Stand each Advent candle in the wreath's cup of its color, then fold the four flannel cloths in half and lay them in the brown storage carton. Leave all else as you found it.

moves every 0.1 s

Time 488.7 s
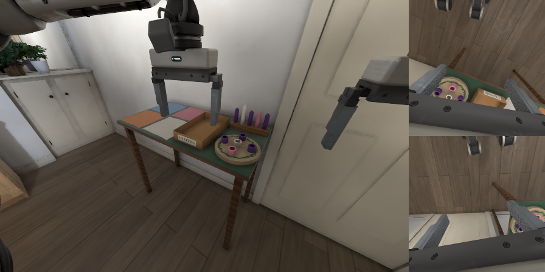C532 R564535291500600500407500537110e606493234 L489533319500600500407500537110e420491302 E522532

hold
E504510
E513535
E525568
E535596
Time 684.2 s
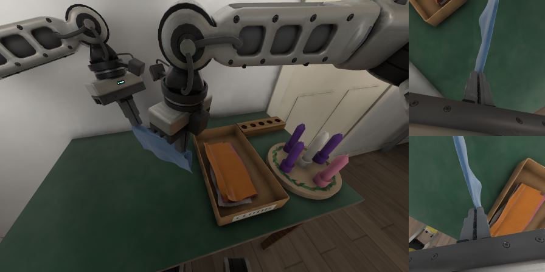C541 R485559305484598511557500582003e566506300 L450559328516598489444500417002e392521284 E500541

hold
R500500500 L500500500
hold
hold
hold
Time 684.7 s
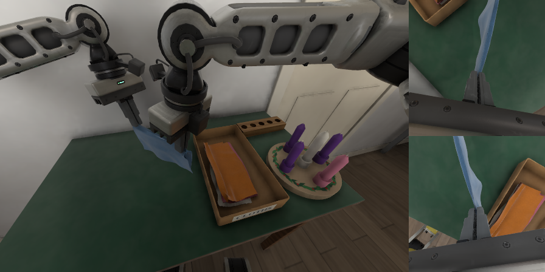C541 R484559305484598511557500582003e565506300 L450559328516598489444500417002e392521284 E500541

R502498498500502500500 L504498501500503500500
R505496495500505500500 L509496502500506500500
R508493492500509500500 L515493503500509500500
R510492490500511500500 L520492503500511500500
R511490489500513499500 L524490504501514500500
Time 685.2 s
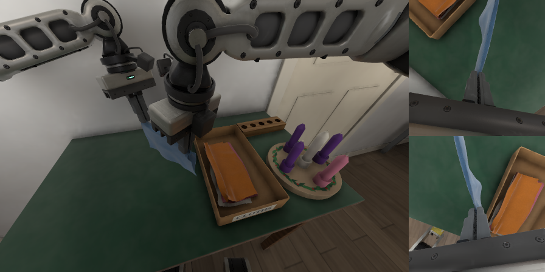C541 R488556301486598513568500574003e568503298 L458556329514598487432500426002e397519289 E500541

R512490489500515499500 L527489504501515500500
R513490489499516500500 L529490504500516500500
R515491490499516500500 L532492504500516500500
R519494491500516500500 L537495505500516500500
R522498492500516500500 L542498505500515500500
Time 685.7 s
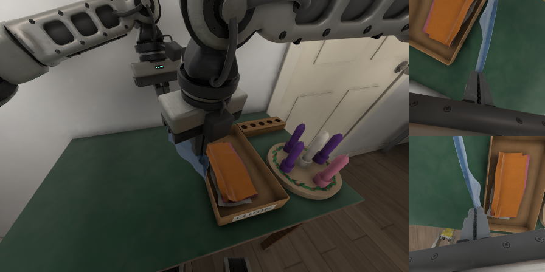C541 R496552296490598517586500551003e573498294 L475552332510598483414500449002e413516297 E500541

R525500494499515500500 L544500505500515500500
R525500495499515499500 L544500505501515500500
R526501496500514499500 L545501504501514500500
R528503497500512499500 L545502504501512500500
R534506501500508500500 L544506505501508500500
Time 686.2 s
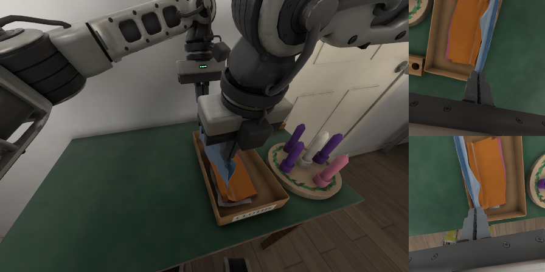C541 R511553294495598518596500528003e584497289 L500553334505598481404499472002e437515303 E500541

R539508504500504500500 L544509506501504500500
R543511505e542516479 L544511507
R543511506 L543511507
R538510505 L538510507
R532509504 L532509506
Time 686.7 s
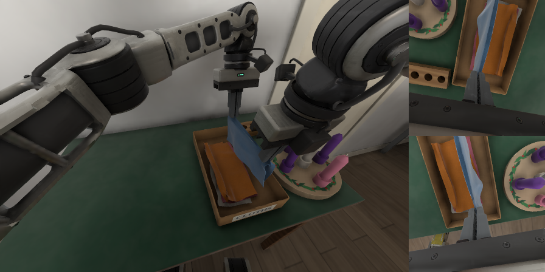C541 R532558297495598519597500526003e605506278 L522558337504598481403499475002e464517301 E500541

R524506503 L523507504
R516504502 L515504503
R507502501 L507501502
hold
hold
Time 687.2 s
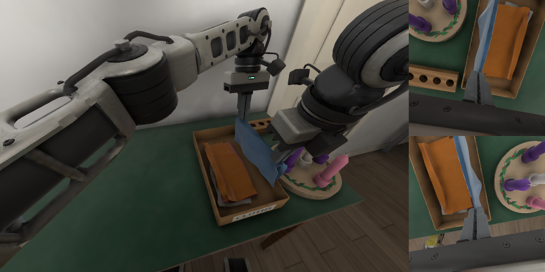C541 R538560298495598519597500526003e611511273 L528560338504598482403500474002e477518296 E500541

hold
L500500501
hold
hold
hold
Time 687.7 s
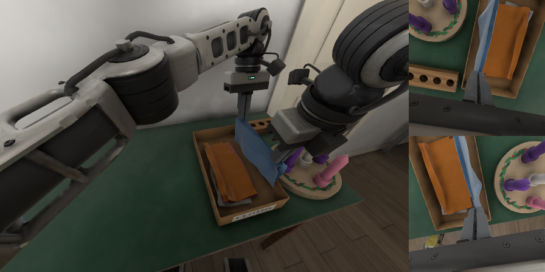C541 R538560298495598519597500526003e611511273 L528560338505598482403500474002e477519296 E500541

hold
hold
hold
hold
hold
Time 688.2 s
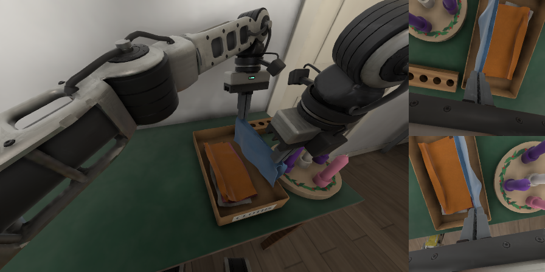C541 R538560298495598519597500526003e611511273 L528560338505598482403500474002e477519296 E500541

hold
hold
hold
hold
hold
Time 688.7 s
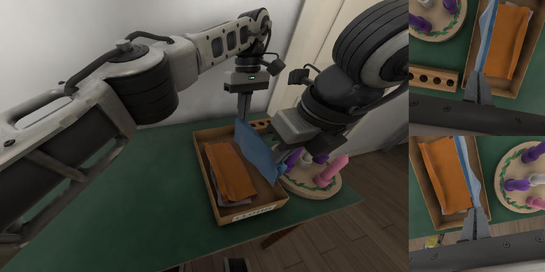C541 R538560298495598519597500526003e611511273 L528560338505598482403500474002e477519296 E500541

hold
R500500500
R500503500 L500504501
R501507500 L500508501
R501512500 L500512502
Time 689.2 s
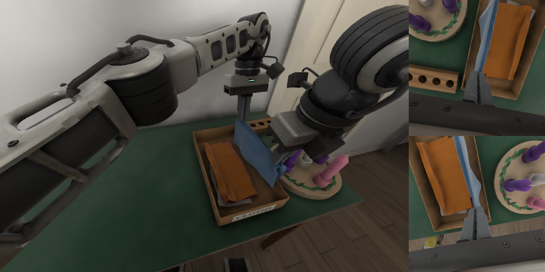C541 R538562298495598519597500526003e611511273 L528562338505598482403500474002e477519296 E500541

R499515500499500500500 L499515502500500499500
R494516498 L494517500
R488516496 L487516498
R484515495 L483515497
R483514495e485497516 L482514496e470503511
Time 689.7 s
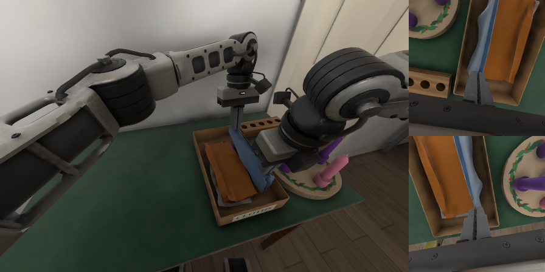C541 R533570297495598518597500526003e608513278 L523570337505598482403501474002e466523301 E500541

R483513494e484495515 L482513496
R482512494e484497516 L481512496
R481512494 L481512496
R481512494 L481512496
R482512494 L481512496
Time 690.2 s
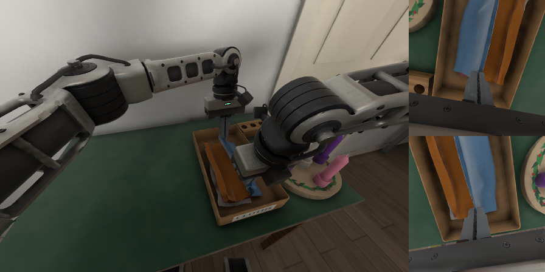C541 R524577294496598518597500526003e599512287 L513577334506598482403501474002e451526305 E500541

R482512494 L481512496
R481512494 L481512496
R481512494 L481512496
R484512495 L483511496
R488511496 L487510497
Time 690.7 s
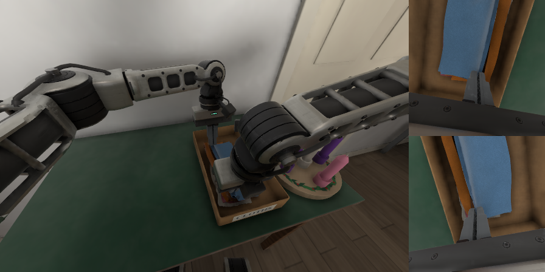C541 R515583292496598518597499526003e588514295 L505583332506598482403501474002e440529305 E500541

R491508497 L491508498
R494506497 L493506499
R496503498
hold
R499500499
hold
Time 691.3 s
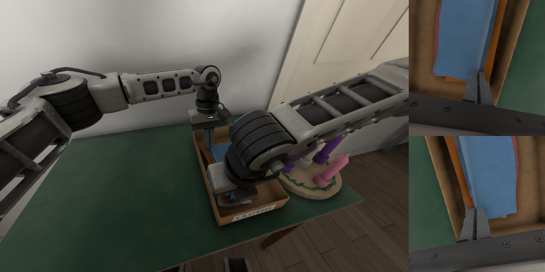C541 R513585292495598518597500526003e584515297 L502585332505598481403501474002e437530305 E500541

R500500499500500501522 L499500501500500500523
hold
L500500500
hold
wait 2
R500493500 L500493499
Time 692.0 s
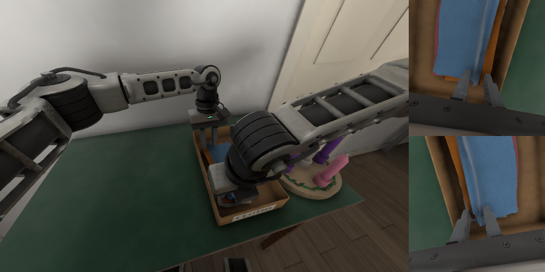C541 R513585291495598518597501526025e585515296 L502585332505598481403501474025e437530305 E500541

R500485500500500499503 L500484499500500501503
R499475500 L499474500
R498468501500501500508 L499468501500500500507
R497463502500500500500e500478491 L496462503
R495461502500499500506 L492460505500499500506
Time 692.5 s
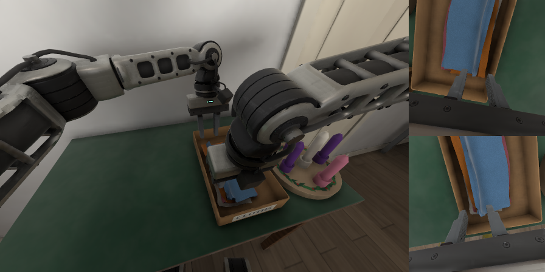C541 R512571292495598518597500525036e585507294 L501571332505598482403500474035e437523305 E500541

R493462502500495500500 L484462504500496500500
R494466501500491500503 L478466502500492500503
R495473500500488500500 L473473500500488500500
R496479500500486499500 L471479498499486501503
R497483500500485499500 L470482498499485500500
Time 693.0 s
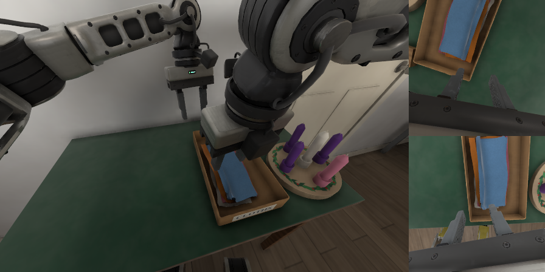C541 R509554292492598517591500542045e585501291 L489554333508598483409500459047e427515302 E500541

R497483499500485500505 L470483497500485500500
R497483499500486500500 L470483497500485500500
R498483500500485500500 L470483496500485500505e474490488
R498485502500485500500 L470484494500485500500
R498486503500485500505 L471486492500485500500
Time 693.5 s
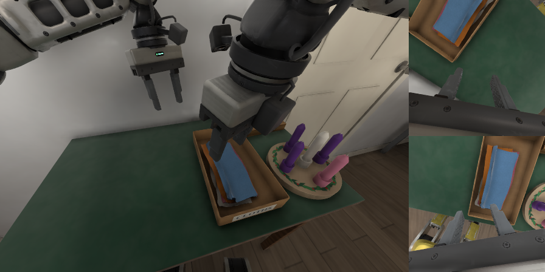C541 R508545292488598515576499565050e586501290 L473545331513598486424500435052e412511296 E500541

R498487505500485500500 L472487491499485500500
R498488506500485500503 L472488490499485501505
R499489506500486500500 L471488490500485501500
R499489505500486500500 L472488490500486500500
R499490505500487500500 L475490491500487500500
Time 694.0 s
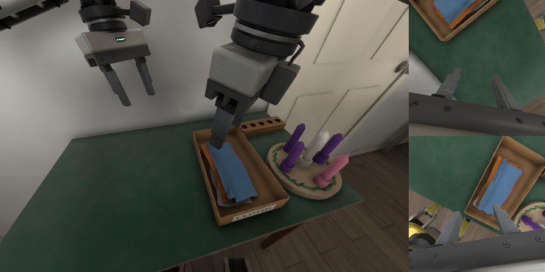C541 R507538295484598511555499584058e586502291 L458538326516598490445500416057e398510287 E500541

R499491505500489500500 L479492492499489500500
R500494503500492500500 L485494494499492500500
R500496502500495500503 L490495496500495500503
R500498501500497500500 L495497498
L498499500500499500500
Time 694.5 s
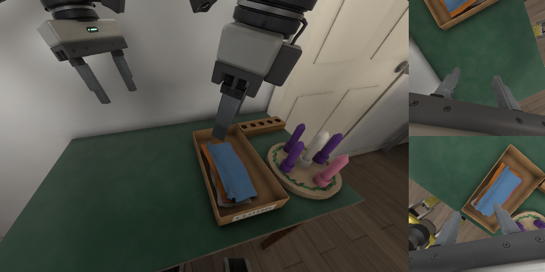C541 R507535296483598508543500590061e585503292 L450535323517598492457500410060e393510282 E500541

hold
hold
hold
hold
hold
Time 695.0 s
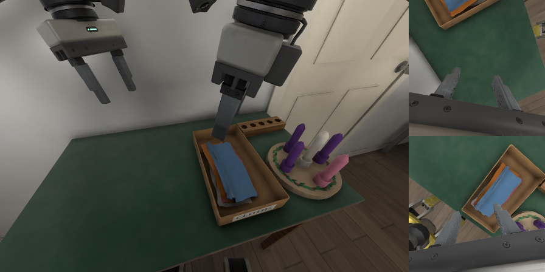C541 R507535296483598508543500591061e585503292 L450535323517598492457500410060e393510282 E500541

hold
hold
hold
hold
hold
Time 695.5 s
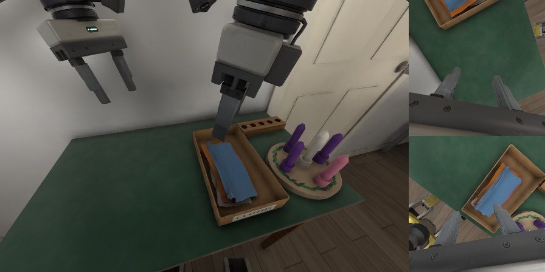C541 R507535296483598508543500591061e585503292 L450535323517598492457500410060e393510282 E500541

done
